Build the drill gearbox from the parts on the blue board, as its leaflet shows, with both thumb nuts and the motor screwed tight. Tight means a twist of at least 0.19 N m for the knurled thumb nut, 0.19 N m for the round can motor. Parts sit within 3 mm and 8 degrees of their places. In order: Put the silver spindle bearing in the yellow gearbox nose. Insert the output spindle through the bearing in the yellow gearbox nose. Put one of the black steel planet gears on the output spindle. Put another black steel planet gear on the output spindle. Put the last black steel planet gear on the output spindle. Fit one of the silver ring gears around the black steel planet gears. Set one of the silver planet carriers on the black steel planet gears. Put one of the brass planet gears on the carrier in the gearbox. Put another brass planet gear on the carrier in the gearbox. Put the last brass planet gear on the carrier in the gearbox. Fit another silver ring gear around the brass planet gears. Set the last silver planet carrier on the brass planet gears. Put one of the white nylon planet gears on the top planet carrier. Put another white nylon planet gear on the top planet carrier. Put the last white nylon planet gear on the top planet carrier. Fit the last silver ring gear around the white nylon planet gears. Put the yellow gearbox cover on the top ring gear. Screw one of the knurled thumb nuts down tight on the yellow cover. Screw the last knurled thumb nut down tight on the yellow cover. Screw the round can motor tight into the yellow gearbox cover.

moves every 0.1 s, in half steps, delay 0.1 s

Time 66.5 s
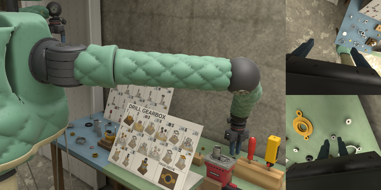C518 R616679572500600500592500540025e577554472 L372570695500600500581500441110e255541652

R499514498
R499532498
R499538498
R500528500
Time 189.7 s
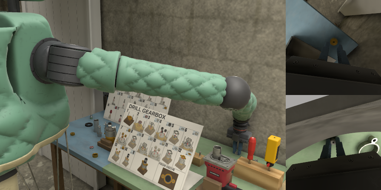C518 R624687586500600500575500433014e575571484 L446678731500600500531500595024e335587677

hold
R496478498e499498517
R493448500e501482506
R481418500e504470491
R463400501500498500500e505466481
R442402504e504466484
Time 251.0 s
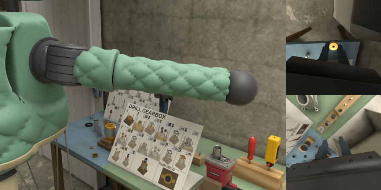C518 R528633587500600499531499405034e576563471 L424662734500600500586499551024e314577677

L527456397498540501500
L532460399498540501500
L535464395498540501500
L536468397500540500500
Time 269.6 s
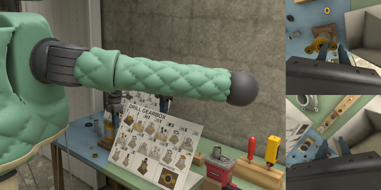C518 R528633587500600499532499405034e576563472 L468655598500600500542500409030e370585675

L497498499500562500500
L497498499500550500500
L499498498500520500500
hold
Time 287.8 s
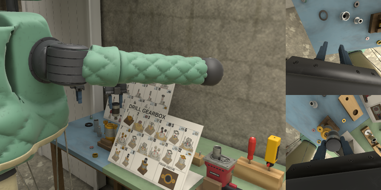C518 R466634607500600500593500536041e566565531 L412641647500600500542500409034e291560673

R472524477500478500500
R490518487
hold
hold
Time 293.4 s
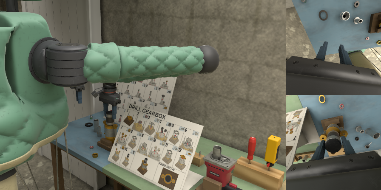C518 R461646604500600500417500555047e563555540 L412641647500600500542500409034e291560673

R501498497500388500500e496470512
R501498497500386500500
R501498497500388500500
R500498496501388502500
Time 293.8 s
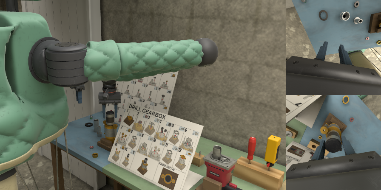C518 R460646604500600500402500479047e562548543 L412641647500600500542500409034e291560673

R500498496501394502500e491474512
R501496497500430500500
hold
R499498498500496500500
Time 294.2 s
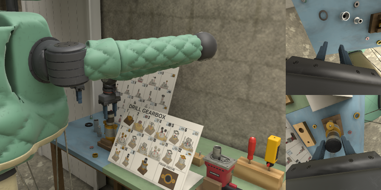C518 R461646604500600500432500427047e560542544 L412641647500600500542500409034e291560673

hold
R501498497500508500460
R501498497500546500460
R501498497500586500460
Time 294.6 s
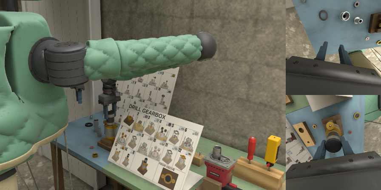C518 R460646604500600500429500430041e560542545 L412641647500600500542500409034e291560673

R501498497500608500490
R501498497500612500490e507530491
R501498497500612500490
R501498497500612500500
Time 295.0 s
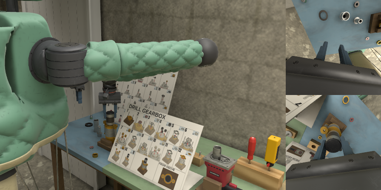C518 R461646604500600500400500499041e562548542 L412641647500600500542500409034e291560673

R501498497500612500500
R499496498500614500500
R499496498500612500500e502534492
R499496498502610499500
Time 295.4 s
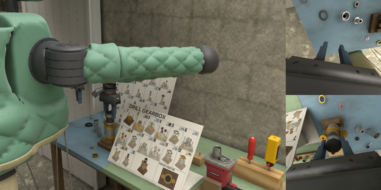C518 R461646604500600500430500571041e563555540 L412641647500600500542500409034e291560673

R499496498500612500500e500532493
R499496498500612500500
R499496498500614500500e500532493
R499496498500612500500
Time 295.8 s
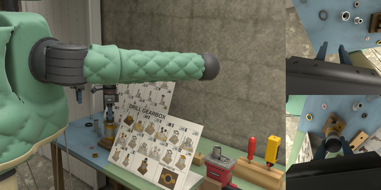C518 R461646604500600500502500600041e563562538 L412641647500600500542500409034e291560673

R499496498500612500500
R499496498500614500500e498536492
R499496498500614500500
R499496498500612500500
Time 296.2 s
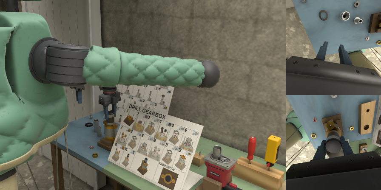C518 R461646604500600500574500567041e564568535 L412641647500600500542500409034e291560673

R499496498500612500500e498534492
R499496498500614500500
R499496498500614500500
R499496498500614500500e496540489
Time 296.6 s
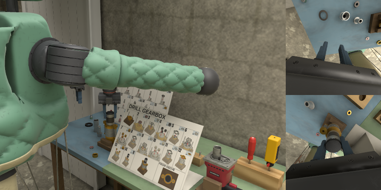C518 R461646603500600500600500494041e563575533 L412641647500600500542500409034e291560673

R500496500500612500500
R500496500500614500500e495534491
R500496500500612500500
R502496499500614500500
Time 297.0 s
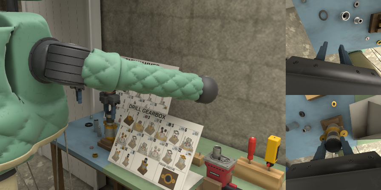C518 R460646604500600500565500424041e562583531 L412641647500600500542500409034e291560673

R501496497500614500500e491540489
R501496497500608500500
R501496497500568500500
R501494497500526500500
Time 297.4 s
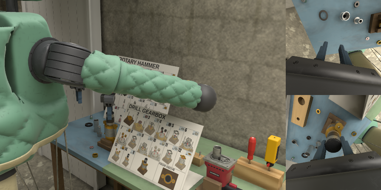C518 R460646604500600500494500400041e561591528 L412641647500600500542500409034e291560673

hold
hold
R501494497500454500510e503480510
R501494497500410500506
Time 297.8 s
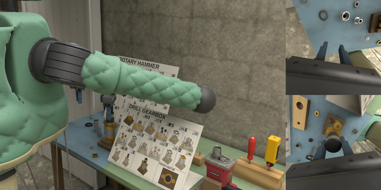C518 R460646604500600500491500400041e560593527 L412641647500600500542500409034e291560673

R501496497500388500500e508456516
R501496497500386500500
R501498497500386500500
R501498497500386500500e504464514
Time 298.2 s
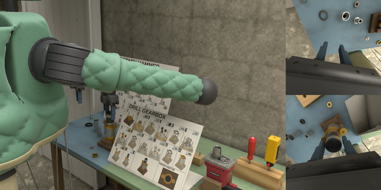C518 R461646604500600500564500423051e562585530 L412641647500600500542500409034e291560673

R501496497500388500500
R501496497500388500500
R499498498500386500500e502466515
R501498497500388500500
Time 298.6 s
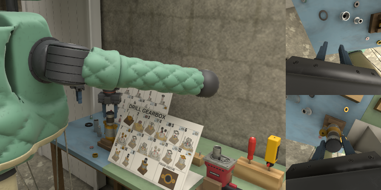C518 R461646604500600500600500494047e563578532 L412641647500600500542500409034e291560673

R501496497500388500500e501466513
R500498496500388500500
R499496498500388500500e501466513
R501498497500388500500
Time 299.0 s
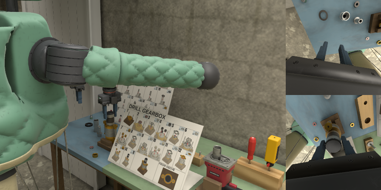C518 R460646604500600500574500567047e564570535 L412641647500600500542500409034e291560673

R501496497500388500500e499462514
R500498496500390500500
R499496498500388500500
R501498497500388500500e497468514
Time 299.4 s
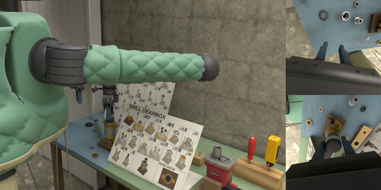C518 R460646604500600500502500600047e563563537 L412641647500600500542500409034e291560673

R501498497500388500500
R501496497500388500500
R501496497500388500500
R501496497501388502500e496470509
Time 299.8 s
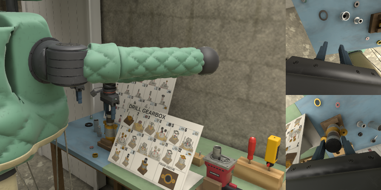C518 R461646604500600500430500571047e563556540 L412641647500600500542500409034e291560673

R501498497500386500500
R499498498500386500500
R498498497500388500500
R501496497501388502500e493470511
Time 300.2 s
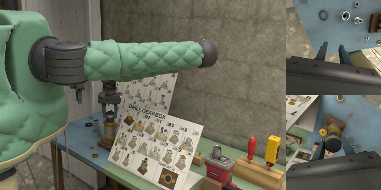C518 R460646604500600500400500498047e562550542 L412641647500600500542500409034e291560673

R501496497500388500500
R501498497500394500500
R501498497500432500500
R501498497500474500500
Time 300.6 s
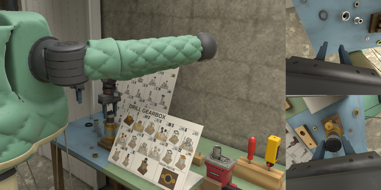C518 R461646604500600500428500430047e561543544 L412641647500600500542500409034e291560673

hold
hold
R501498497501544502460
R501498497500588500460
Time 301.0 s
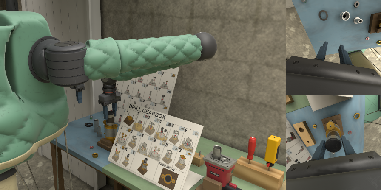C518 R461646604500600500430500428047e560542545 L412641647500600500542500409034e291560673

R500498496500612500460e503532493
R501498497500614500460
R501498497500614500500
R501498497502614499500
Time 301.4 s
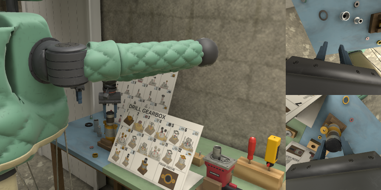C518 R461646604500600500400500498041e562548542 L412641647500600500542500409034e291560673

R501498497500612500500e504532491
R499498498500614500500
R499498498500612500500
R499498498500614500500e504536491
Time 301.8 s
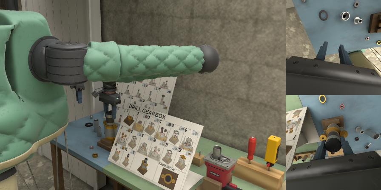C518 R461646604500600500429500571041e563554540 L412641647500600500542500409034e291559673

R499498498500614500500
R499496498500614500500e500534493
R499496498500614500500
R499496498500614500500e500532493
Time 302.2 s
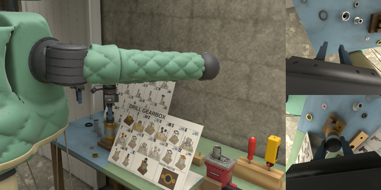C518 R461646604500600500502500600041e563561538 L412641647500600500542500409034e291560673

R499496498500612500500
R499496498500612500500
R499496498500614500500e499534491
R499496498501614502500
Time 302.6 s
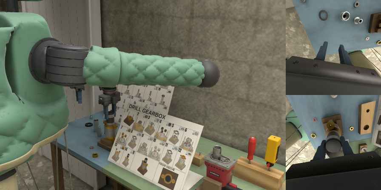C518 R461646604501600500574500567041e563568536 L412641647500600500542500409034e291560673

R499496498501612502500
R499496498500612500500e497538490
R499496498501614502500
R499496498502614499500
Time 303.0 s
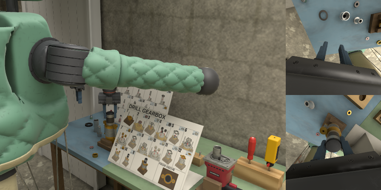C518 R461646603500600499600500495041e563575533 L412641647500600500542500409034e291560673

R499496498502614499500e495536491
R500496500502612499500
R500496500500614500500
R502496499502616499500e493540488
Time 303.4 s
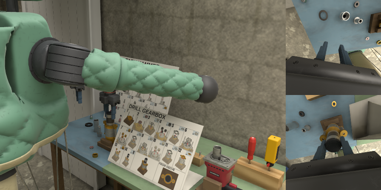C518 R460646604500600499565499424041e562583531 L412641647500600500542500409034e291560673

R501496497502614499500
R501496497500606500500e492532491
R501496497500568500500
R501496497500526500500
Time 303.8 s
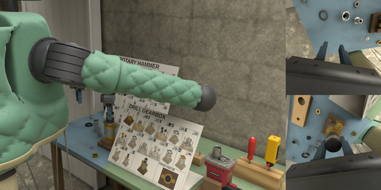C518 R460646604500600500494500400041e561591528 L412641647500600500542500409034e291560673

hold
hold
R501496497500454500510
R501496497500410500506
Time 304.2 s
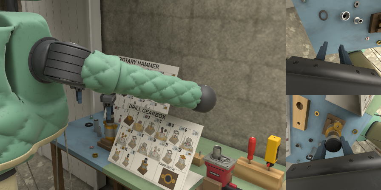C518 R460646604500600500491500400041e561592528 L412641647500600500542500409034e291560673

R501496497500388500500e508460516
R501496497500388500500
R501496497500386500500e507458515
R501496497500386500500
